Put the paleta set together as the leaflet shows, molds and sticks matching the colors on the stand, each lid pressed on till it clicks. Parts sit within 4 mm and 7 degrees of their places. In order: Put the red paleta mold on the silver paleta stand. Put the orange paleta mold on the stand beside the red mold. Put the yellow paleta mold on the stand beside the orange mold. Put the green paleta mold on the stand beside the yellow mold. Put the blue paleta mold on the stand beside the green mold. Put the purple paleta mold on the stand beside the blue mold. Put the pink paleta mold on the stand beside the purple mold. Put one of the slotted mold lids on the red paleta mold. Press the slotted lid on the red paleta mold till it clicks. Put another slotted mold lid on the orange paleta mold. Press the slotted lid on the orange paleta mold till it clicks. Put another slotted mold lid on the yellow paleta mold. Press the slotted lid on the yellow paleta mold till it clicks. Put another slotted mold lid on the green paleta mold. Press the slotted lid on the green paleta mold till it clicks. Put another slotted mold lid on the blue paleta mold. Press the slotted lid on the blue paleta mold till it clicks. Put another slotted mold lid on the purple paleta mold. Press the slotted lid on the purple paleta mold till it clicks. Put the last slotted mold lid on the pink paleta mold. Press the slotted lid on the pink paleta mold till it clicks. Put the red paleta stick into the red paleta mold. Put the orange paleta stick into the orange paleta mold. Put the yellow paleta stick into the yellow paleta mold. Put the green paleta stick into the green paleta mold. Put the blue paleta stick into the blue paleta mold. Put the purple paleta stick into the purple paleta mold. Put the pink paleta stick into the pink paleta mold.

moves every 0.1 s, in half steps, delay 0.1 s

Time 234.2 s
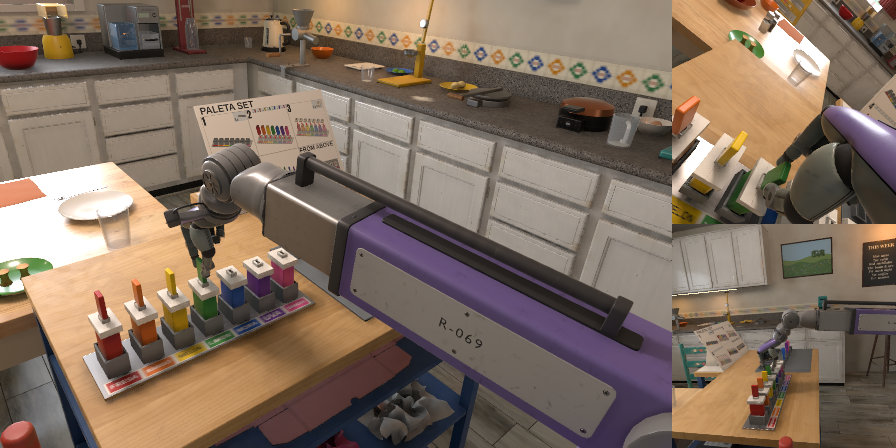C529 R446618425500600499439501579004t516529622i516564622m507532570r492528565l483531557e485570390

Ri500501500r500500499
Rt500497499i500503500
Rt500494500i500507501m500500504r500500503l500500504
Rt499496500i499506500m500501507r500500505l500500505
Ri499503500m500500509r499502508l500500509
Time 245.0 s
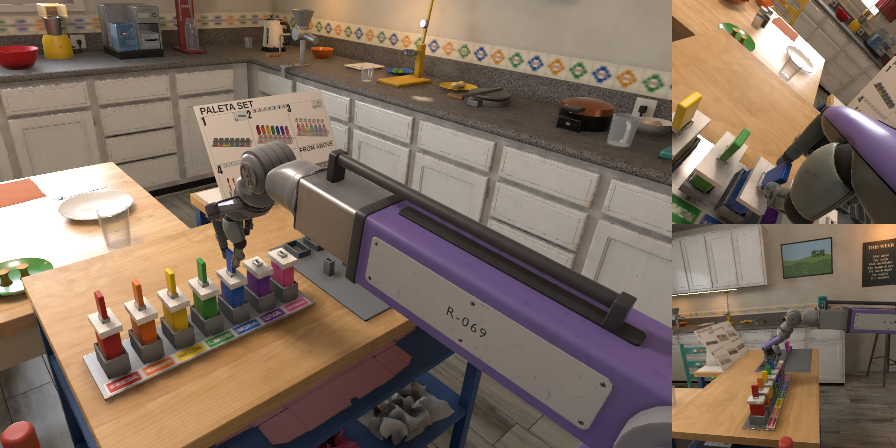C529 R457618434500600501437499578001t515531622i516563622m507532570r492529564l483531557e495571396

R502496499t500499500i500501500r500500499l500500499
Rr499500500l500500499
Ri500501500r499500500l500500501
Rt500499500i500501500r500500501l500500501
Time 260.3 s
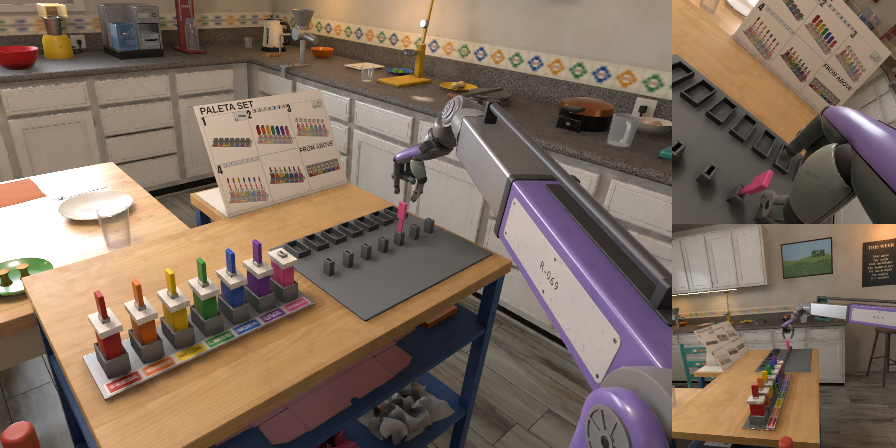C529 R544616507500600500435500576017t515523622i515573623m507537586r491531578l482532570e567568464

hold
R499498498
hold
R499498498
R498498497
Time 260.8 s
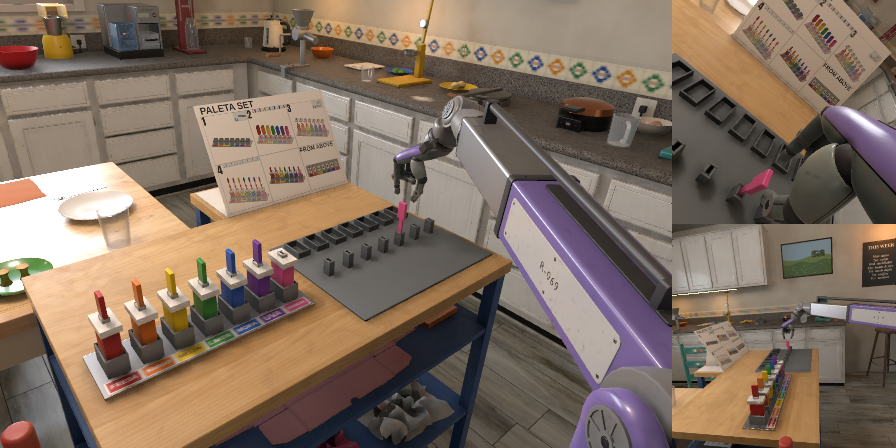C529 R544616507500600500435500576017t515523622i515573623m507537586r491531578l482532570e567568463

hold
hold
hold
R498516501500498500500
R496536505t500502500i500499500
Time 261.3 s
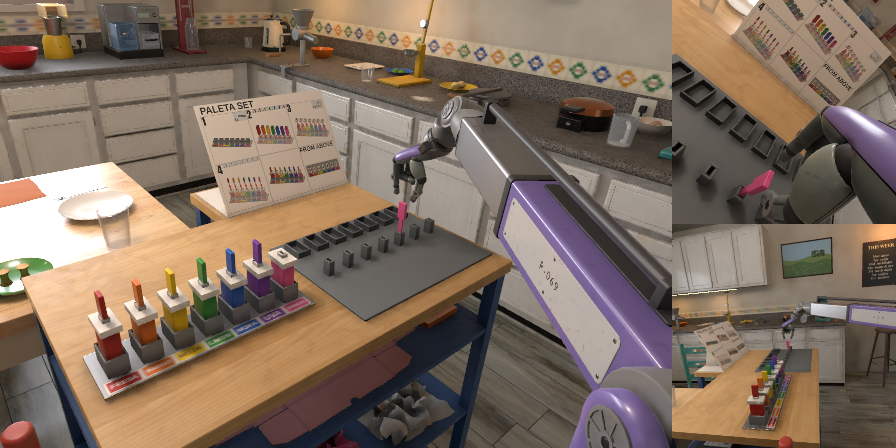C529 R544616507500600500435500576017t515523622i515573623m507537586r491531578l482532570e566568463

R498548504t500505500i500496500
R498542501i500496500
R502524499t500505500i500495500
Rt499504500i500495500
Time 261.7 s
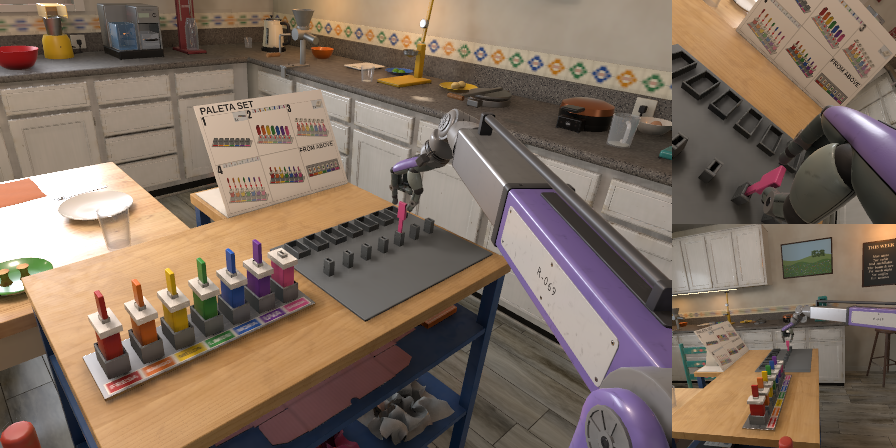C529 R543624508500600500435500576012t515526622i515570623m507537586r491531578l482532570e566575464

R502498499t500504500i501495499
Rt500504500i501495499
Rt500501500i500499500
Rt500505498i500497500m500499500r500500499l501500500
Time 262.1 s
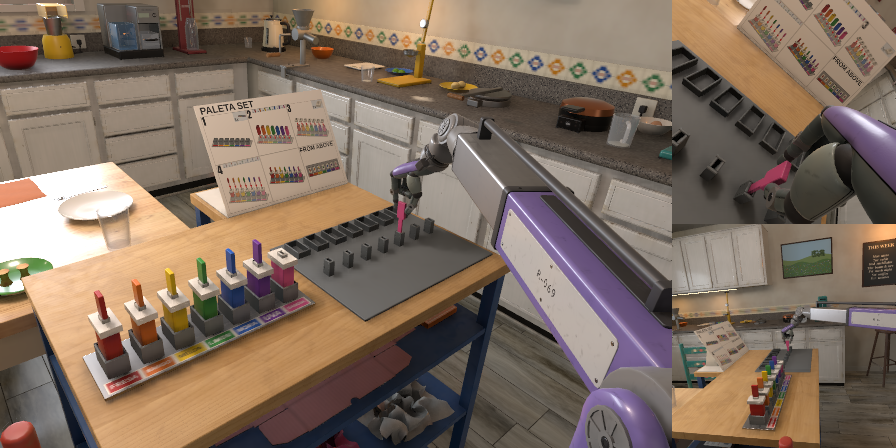C529 R543625508500600500435500576005t515530622i516565622m507537586r491531578l482532570e566576464

Rt501510496i501491498m500498496r500499496l501499497
Rt501514495i502486497l502499496
Rm500498496r500499496
Ri502487497m500498496r500499496l502500496
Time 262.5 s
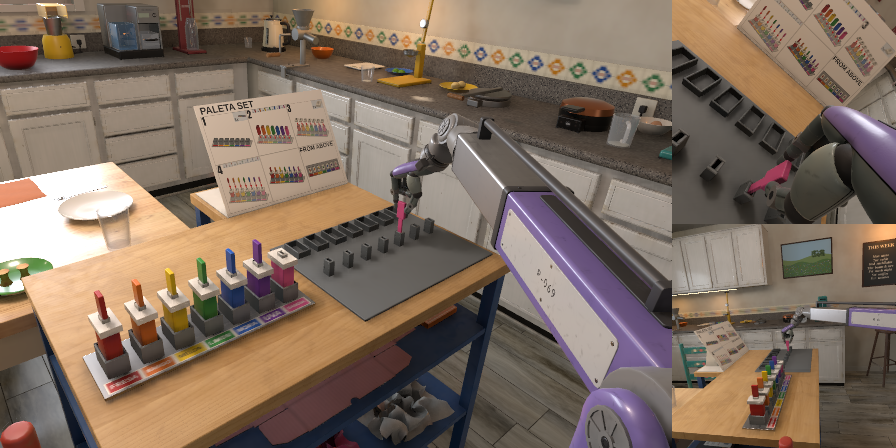C529 R543625508500600500435500576003t515532621i515564622m507535583r492531576l482531567e566576464

Rt502513496m500498496r500499496l501500496
Rm500499496r500499496l501499496
Rm500499496r500499496l501499496
Rm500499496r500499496l501500496
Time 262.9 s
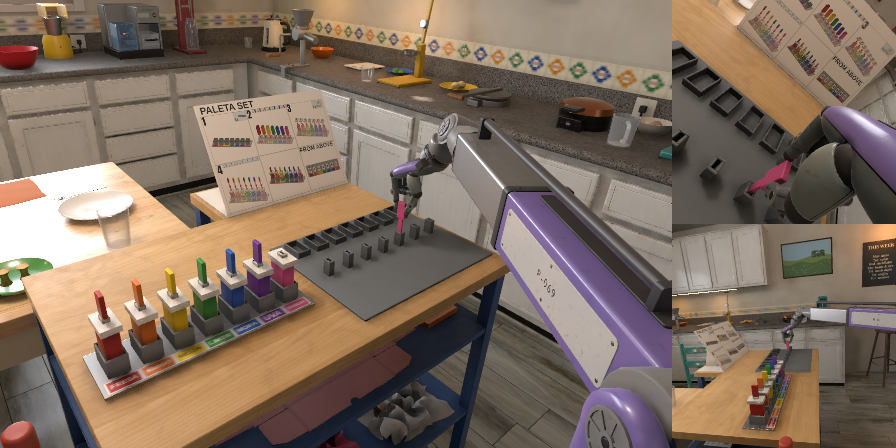C529 R543625508500600500435500576002t515531621i516563622m507533578r492529571l483530562e566576464

Rm500499496r500499496
Rm500499496r500499496
Rm500500496r500500496l500500498
hold
hold
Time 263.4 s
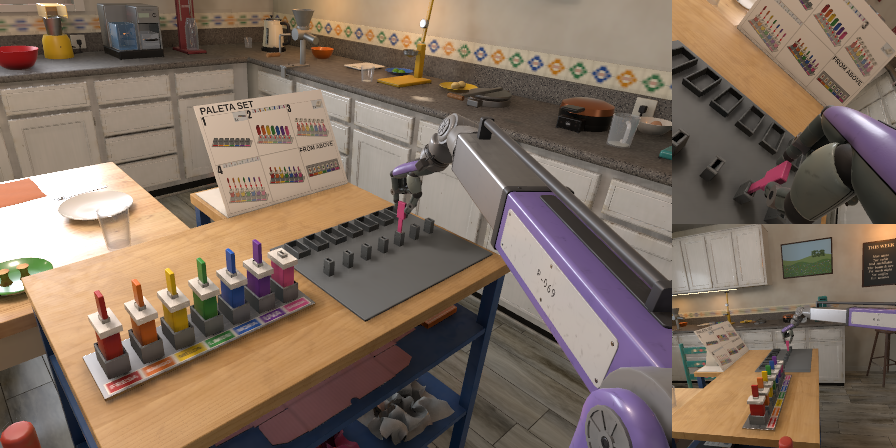C529 R543625508500600500435500576001t515531622i516563622m507532572r492528565l483531557e566576464

R502478496m500500498r500500497
R502458496
R502442499
R499442498
R490440492
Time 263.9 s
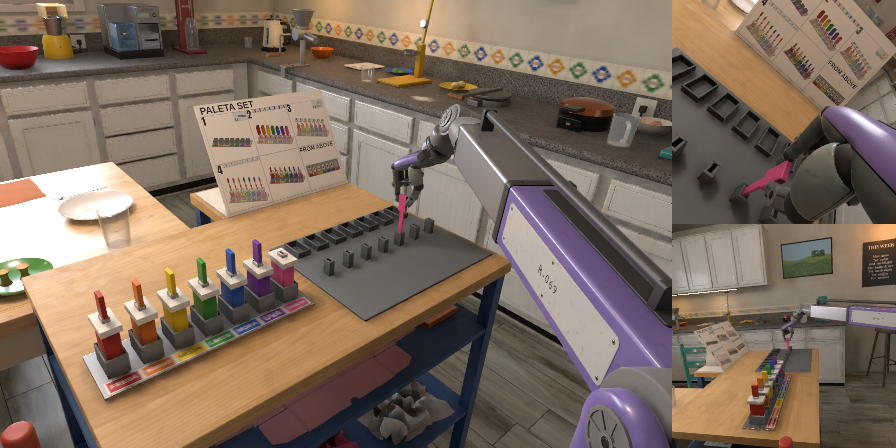C529 R543618508500600500435500576001t515531622i516563622m507532570r492528564l483531556e566568464

R479444478
R454450459
R432458439500502500500
R417466428
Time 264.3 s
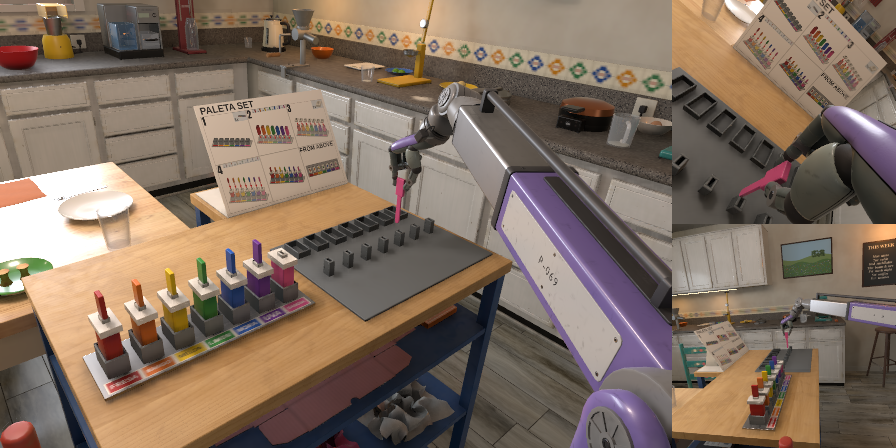C529 R539609504500600500435500576001t515531622i516563622m507532570r492528564l483531556e563562461

R415472424500502500500
R412476424
R412478424500502500500
R412480424501502502500
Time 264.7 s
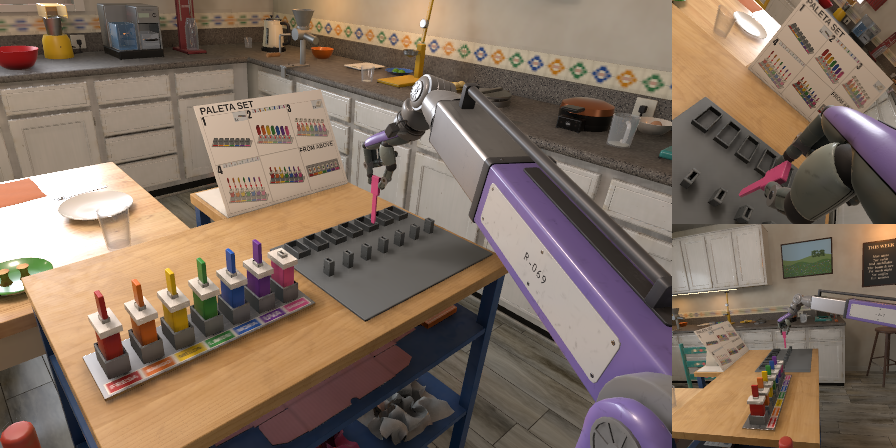C529 R523603490500600501436500577001t515531622i516563622m507532570r492528564l483531556e549557447

R412480424501502502500
R415478424
R413480425500502500500
R412482424
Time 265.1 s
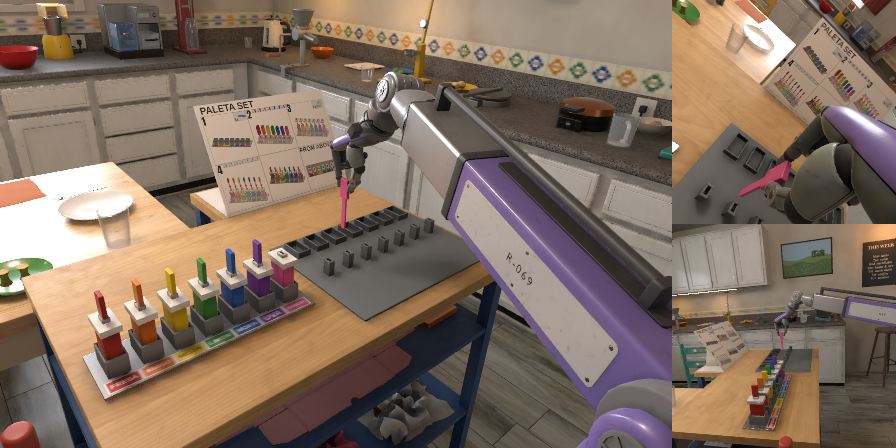C529 R506599476500600501437499577001t515531622i516563622m507532570r492528564l483531556e535555433

R412484424501502502500
R412488424
R417494428
R433504441498502501500
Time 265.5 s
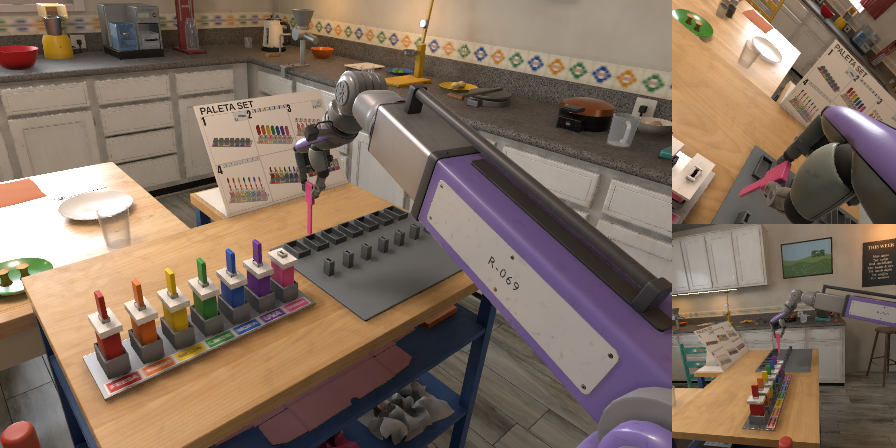C529 R488597461500600502438498578001t515531622i516563622m507532570r492528564l483531556e520553419

R453512457
R475512476
hold
hold
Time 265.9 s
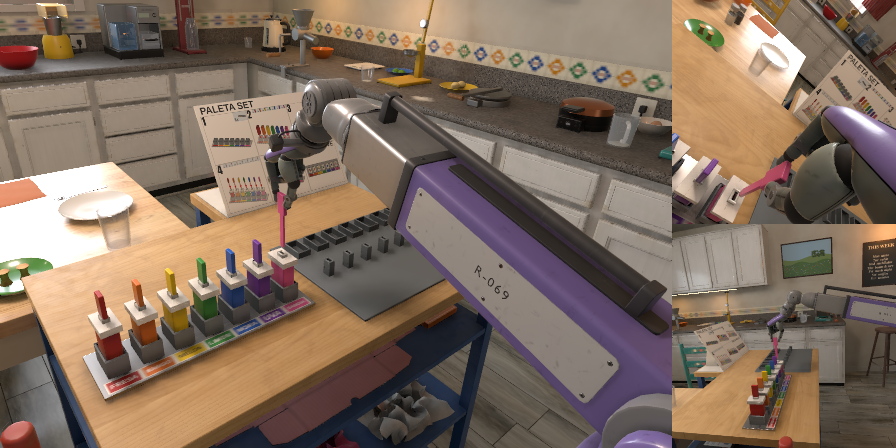C529 R478598452500600502439499579001t515531622i516563622m507532570r492528564l483531556e512554411

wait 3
R503498501
hold
hold
R506502498
R508506497503500501500
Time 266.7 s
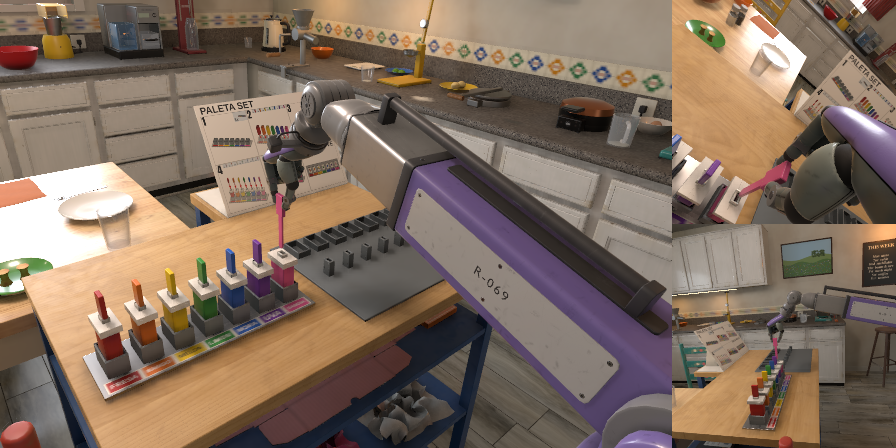C529 R478598452500600501439499579001t515531622i516563622m507532570r492528564l483531556e512554411

R507512496
R503518498
R502530499
R503544501
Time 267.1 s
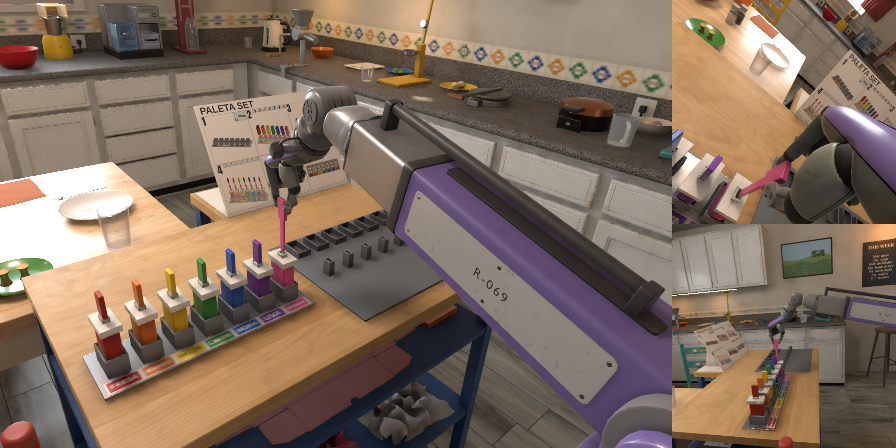C529 R478601452499600503439497579001t515531622i516563622m507532570r492528564l483531556e513557410

R502556499
R502562499
R502560499
R503550501
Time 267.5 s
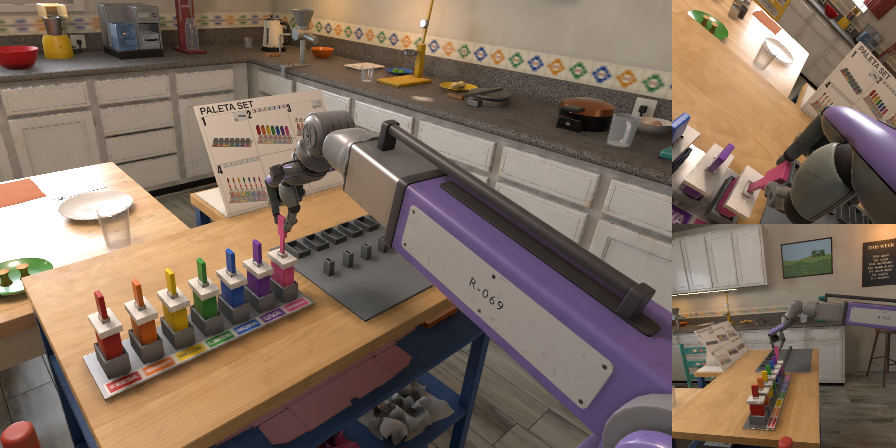C529 R478611452499600503439498579001t515531622i516563622m507532570r492528564l483531556e513565410

R503530501
hold
hold
hold
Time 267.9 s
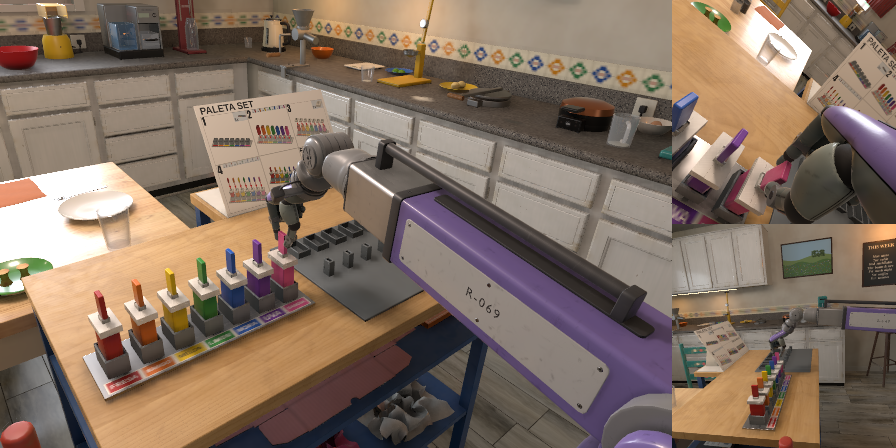C529 R478618452499600503439498579001t515531622i516563622m507532570r492528564l483531556e513571410

Rt501507498i501494499r500500499
Rt500501500i500501500r500500501
Rt500499500r499500500
Rt500499500r500500499
Rt500499500i500500499r500500499
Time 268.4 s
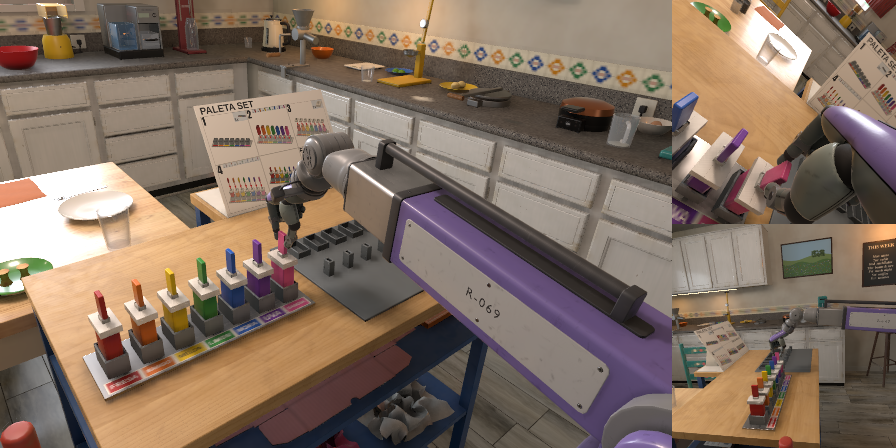C529 R478618452499600503439498579003t515530622i516565623m507532570r492528565l483531556e513571410

Rt500499500i500501500
Rt500497499i500503500
Rt500497500
Rt500496500i499503500m500500503r500500503l500500505
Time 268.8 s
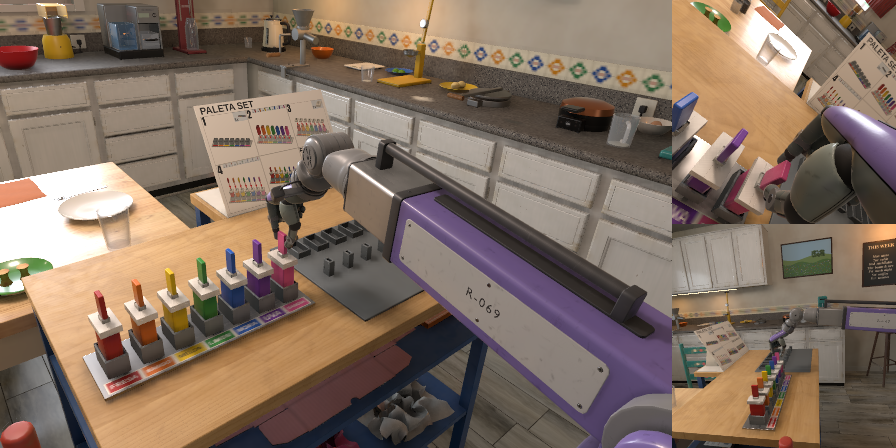C529 R478618452499600503439498579007t515527621i516567622m507532570r492528565l483531556e513571410

Rm500502511r499501506
Rm500502508l499501509
Ri500501500m500501505r499503506l499501506
Rm500501503r500502506
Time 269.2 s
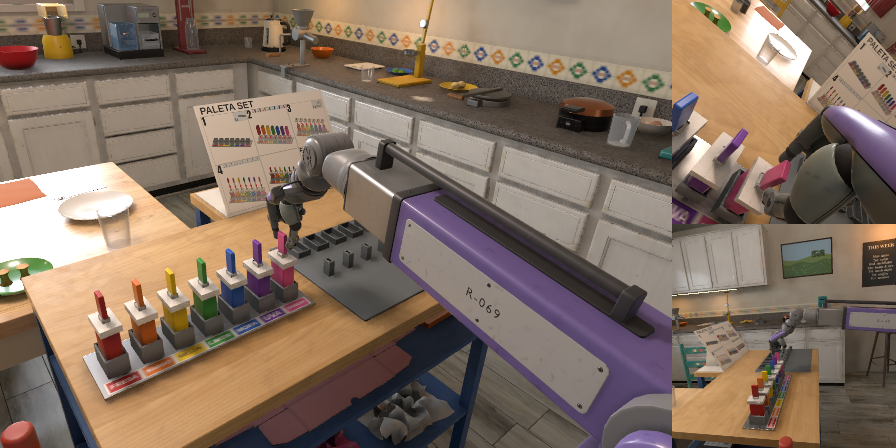C529 R478618452499600503439498579012t515525622i515570622m507534579r491530572l482531564e513571410

Rr500502504l500501502
Rm500501503r500501503l500501506
R502494499m499501503r500500502
R502474499m499501503
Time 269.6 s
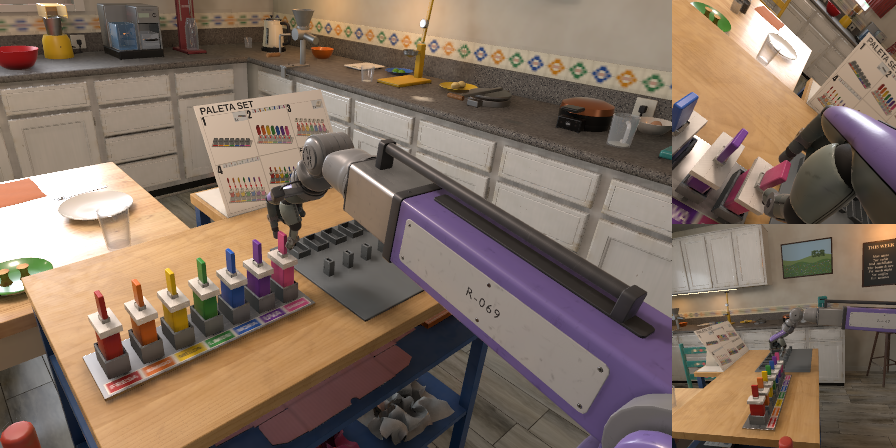C529 R478618452499600503439498579012t515525622i515570622m507534582r491531577l482532568e513571410

R502450499m500501503
R503426498m500501503
R504414495m500501503
R511406491
